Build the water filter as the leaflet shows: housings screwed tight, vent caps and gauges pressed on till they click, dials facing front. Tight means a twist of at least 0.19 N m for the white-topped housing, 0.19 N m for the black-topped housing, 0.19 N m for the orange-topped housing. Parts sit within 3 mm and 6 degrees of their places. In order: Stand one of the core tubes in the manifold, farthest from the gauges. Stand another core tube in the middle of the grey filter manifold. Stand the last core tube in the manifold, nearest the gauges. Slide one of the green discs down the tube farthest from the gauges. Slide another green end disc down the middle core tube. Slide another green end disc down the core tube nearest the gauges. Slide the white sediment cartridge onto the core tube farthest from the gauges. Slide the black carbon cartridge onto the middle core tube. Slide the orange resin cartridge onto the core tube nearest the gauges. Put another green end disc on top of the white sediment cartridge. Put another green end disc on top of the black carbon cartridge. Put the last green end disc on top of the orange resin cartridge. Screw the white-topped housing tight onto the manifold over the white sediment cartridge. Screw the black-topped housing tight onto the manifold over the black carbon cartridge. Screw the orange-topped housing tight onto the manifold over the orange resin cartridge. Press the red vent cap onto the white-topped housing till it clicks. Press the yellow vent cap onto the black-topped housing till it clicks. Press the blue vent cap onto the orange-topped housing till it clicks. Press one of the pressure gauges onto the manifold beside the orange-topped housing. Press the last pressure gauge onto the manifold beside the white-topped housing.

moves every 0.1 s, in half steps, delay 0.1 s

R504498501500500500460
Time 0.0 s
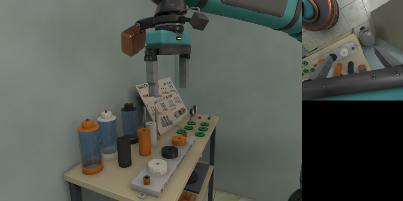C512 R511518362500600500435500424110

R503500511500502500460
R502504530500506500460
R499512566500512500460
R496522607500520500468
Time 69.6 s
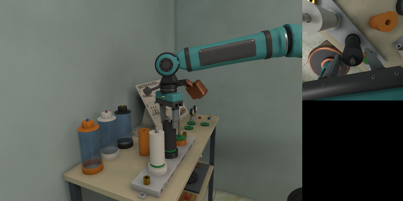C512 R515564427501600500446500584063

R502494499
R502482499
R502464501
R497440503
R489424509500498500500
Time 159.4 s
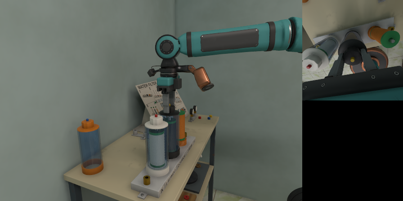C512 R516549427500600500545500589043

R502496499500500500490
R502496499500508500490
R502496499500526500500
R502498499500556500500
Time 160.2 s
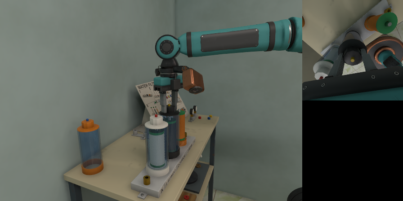C512 R516549427500600500589500545043

R502498499500646500500
R502498499500646500500
R502498499500646500500
R502498499500646500500
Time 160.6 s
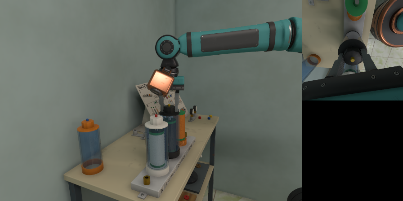C512 R516549427500600500597500474043

R502498499500646500500
R502498499500646500500
R502498499500646500500
R502498499500646500500
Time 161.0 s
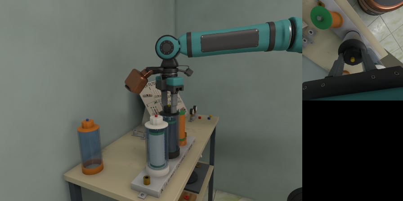C512 R516549427500600500546500411043

R502498499500646500500
R502498499500646500500
R502498499500646500500
R502498499500646500500
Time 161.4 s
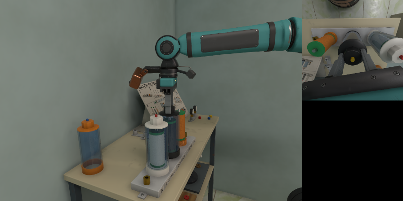C512 R516549427500600500465500406043

R502498499500646500500
R502498499500648500500
R502498499500648500500
R502498499500646500500
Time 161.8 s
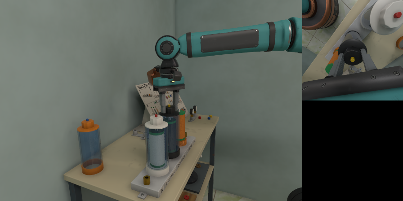C512 R516550427500600500407500463043

R502498499500646500500
R502498501500646500500
R502498501500646500500
R502498499500646500500
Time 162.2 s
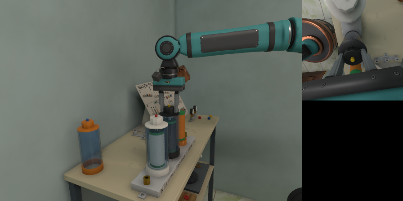C512 R516550427500600500410500544043

R502498499500646500500
R502498499500638500500
R502498499500614500500
R502498499500582500500
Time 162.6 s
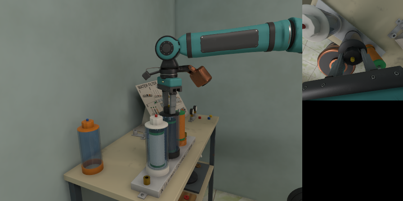C512 R516550427500600500477500597043

R502498499500546500500
hold
hold
R502496499500502500500
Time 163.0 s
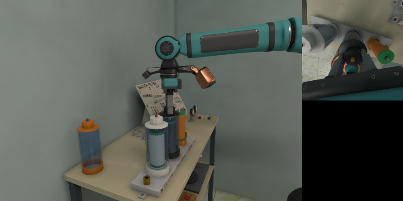C512 R516550427500600500497500600043

hold
hold
R502496499500500500511
hold
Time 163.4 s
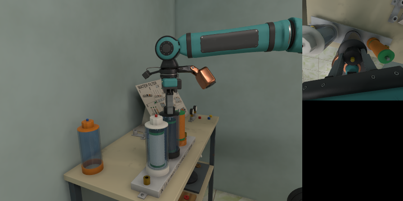C512 R516550427500600500498500600043

hold
hold
R504498501500498500500
R504498501500482500500
R502498501500460500500
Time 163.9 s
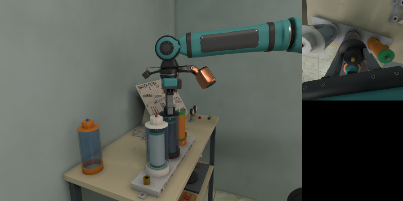C512 R516550427500600500497500600054

R502498501500426500500
R502498501500392500500
R502498499500370500500
R502498499500360500500
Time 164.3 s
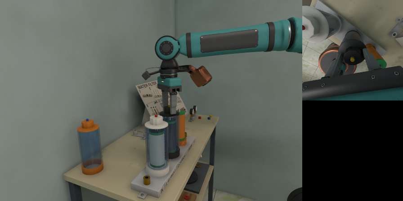C512 R516550427500600500455500589054

R502498499499356502500
R502498501499354502500
R502498501499354502500
R502498501501354502500
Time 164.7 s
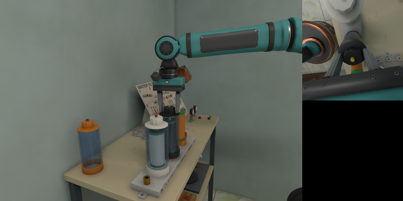C512 R516550427500600499404501529054

R502498499501354502500
R504496499501354502500
R504496499500356500500
R502498501500356500500
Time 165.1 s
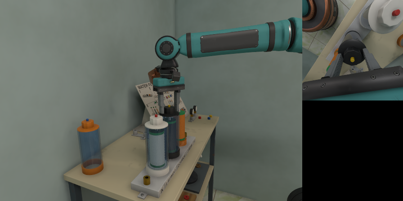C512 R516550427500600500420500440054

R502498501500356500500
R502498501499354502500
R504498499499354502500
R504498499498354501500
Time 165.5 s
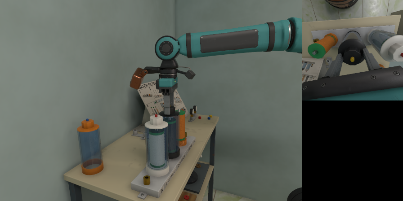C512 R516550427500600500490500401054

R502498501498354499500
R502496501498354499500
R502496501500356500500
R502496499499356502500
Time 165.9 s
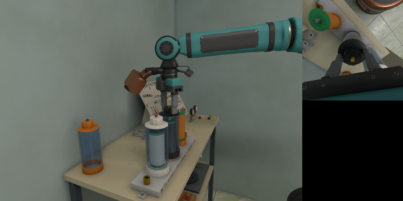C512 R516550427500600500559500419054

R502498499500356500500
R502498501498354499500
R502498501498354499500
R502498501498354499500
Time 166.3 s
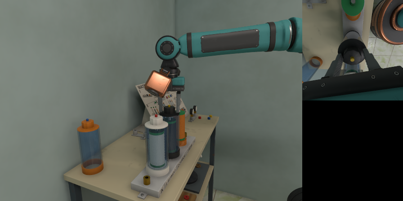C512 R516550427500600500599500488054

R502498501500354500500
R502498501500356500500
R502498501500376500500
R502498499501402498500
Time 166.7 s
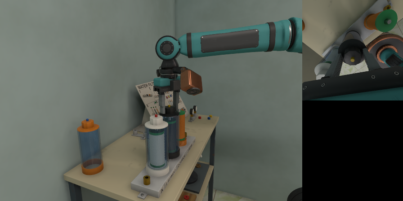C512 R516550427500600500576501565054

R502498499501434498500
R502498499500460500460
R502498501500480500460
R504496501502492501460
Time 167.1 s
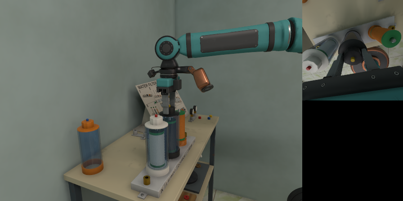C512 R516550427500600500547500588043

R502496499502496501490
R502496499500500500490
R502498499500516500490
R502498499500540500500
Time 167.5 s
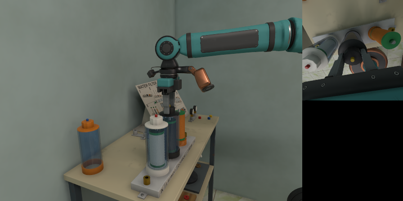C512 R516550427500600500545500589043

R502498499500576500500
R502498499500608500500
R502498499500630500500
R502498499500640500500
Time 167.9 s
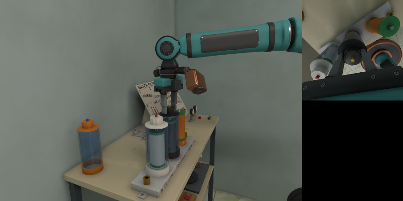C512 R516550427500600500579500562043

R502498499500644500500
R502498499500646500500
R502498499500646500500
R502498499500648500500
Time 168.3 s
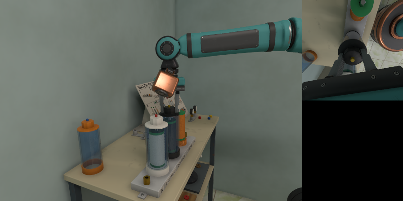C512 R516550427500600500597500474043

R502498499500646500500
R502498499500646500500
R502498499500646500500
R502498499500646500500
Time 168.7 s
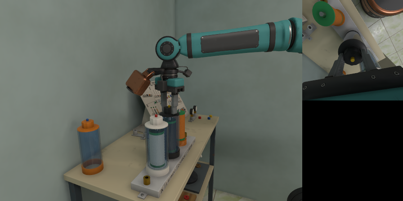C512 R516550427500600500555500416043

R502498499498646499500
R502498499498646499500
R502498499500648500500
R502498499500648500500
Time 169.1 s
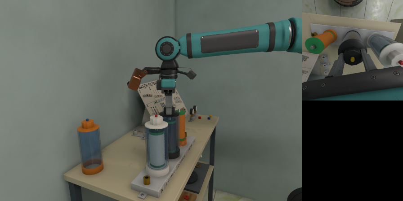C512 R516550427500600500475500403043

R502498499500646500500
R502498499500646500500
R502498499500646500500
R502498499500646500500
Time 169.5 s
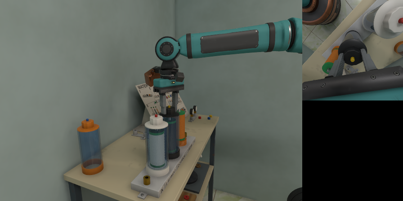C512 R516550427500600500411500454043

R502498499500646500500
R502498499500646500500
R502498499500646500500
R502498499500646500500
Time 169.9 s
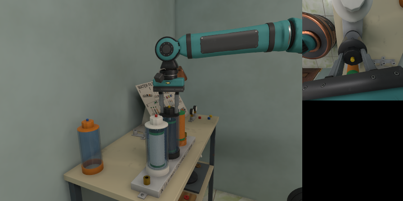C512 R516551427500600500406500534043

R502498499500646500500
R502498499500646500500
R502498499500626500500
R502498499500600500500
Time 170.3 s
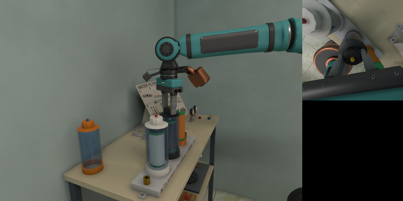C512 R516551427500600500462500592043

R502498499500564500500
hold
hold
hold
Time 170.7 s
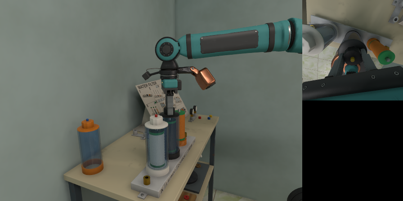C512 R516551427500600500497500600043

hold
hold
R502496499500500500511
hold
hold
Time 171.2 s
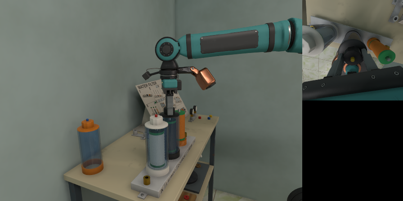C512 R516551427500600500498500600054

R502498501
R502498501500492500500
R502498501500474500500
R502498501500446500500
R502498501500412500500
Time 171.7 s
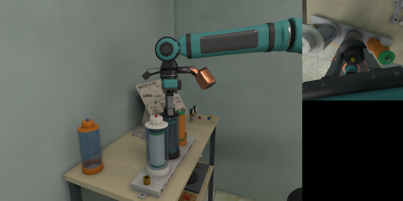C512 R516551427500600500494500600054

R502498501500384500500
R504498499499368502500
R504498499499362502500
R504498499501360502500
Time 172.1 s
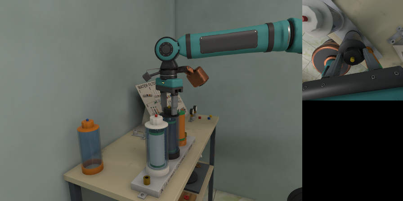C512 R516551427500600499433501574054

R502498501502360501500
R502498501502360501500
R502498501500370500500
R502496499499392502500
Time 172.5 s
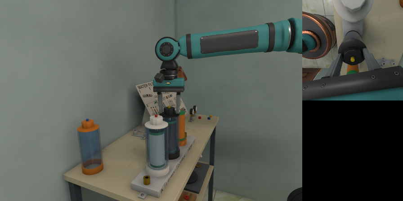C512 R516551427501600500401501514054

R502496499499420502500
R502496499499450502500
R502498501500472500460
R502498501500488500460
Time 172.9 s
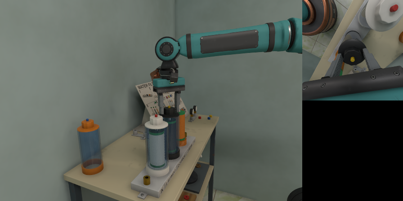C512 R516551427500600500407500462054

R502498501500496500460
R502498501499498502490
R502498501499508502490
R502498501499526502490
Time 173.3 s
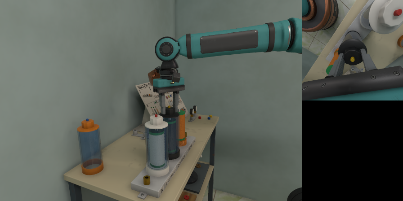C512 R516551427500600500410500457042

R502498499500554500500
R502498499502590501500
R502498499502618501500
R502498501502634501500
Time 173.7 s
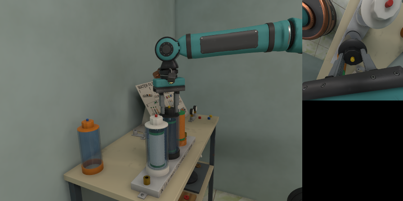C512 R516551427500600500402500481042

R502498501500640500500
R502498501500642500500
R502498501500642500500
R502498499500642500500
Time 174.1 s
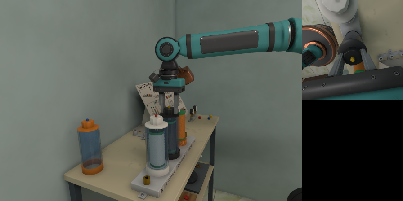C512 R516551427500600500417500555042

R502498499500632500500
R502498499500610500500
R502498499500580500500
R504498499500548500500
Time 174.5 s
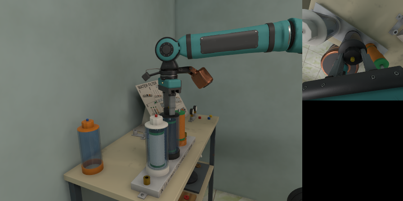C512 R516551427500600500476500597042

R504498499500528500500
hold
hold
hold
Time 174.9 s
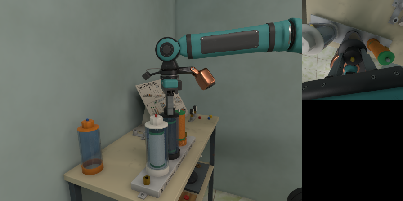C512 R516551427500600500495500600043

R502498499500504500511
hold
hold
R502498501
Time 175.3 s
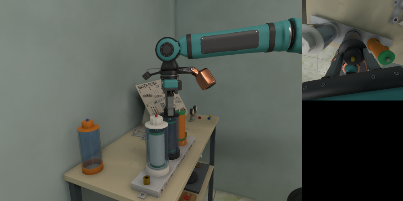C512 R516551427500600500496500600054

R502498501500502500500
R502484501
R502464501
R496444499500496500500
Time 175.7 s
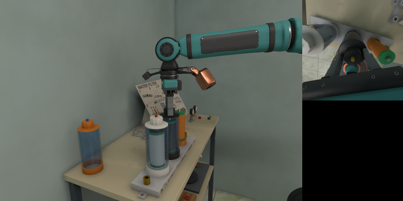C512 R516551427500600500497500600054

R484434497500492500508
R450446492500474500500
R410464486500456500500
R372484481500438500500
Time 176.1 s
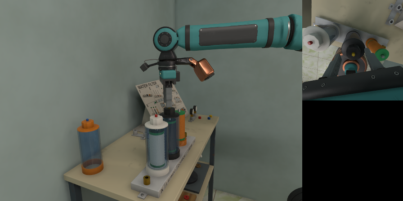C512 R511541426500600500489500599062

R348498478500426500500
R338504475500420500500
R335506474499418502500
R335506474499418502500
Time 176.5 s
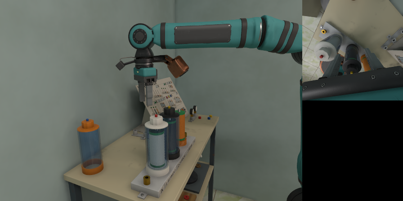C512 R490540423501600500456500590062

R334506476499418502500
R336506477499420502500
R340508478499422502500
R360512480499432502500
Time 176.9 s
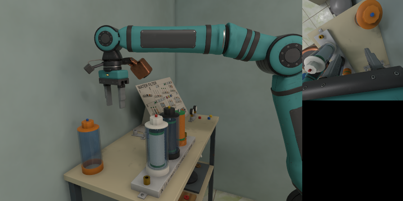C512 R463541419501600500420501560062

R386516483499444502500
R424524488499462502500
R458528494499478502500
R482524497
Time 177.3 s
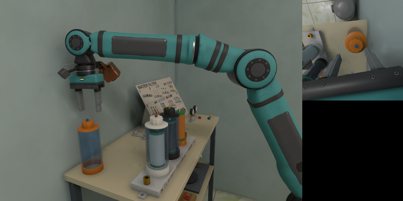C512 R442544416501600500405501530062

hold
hold
hold
hold
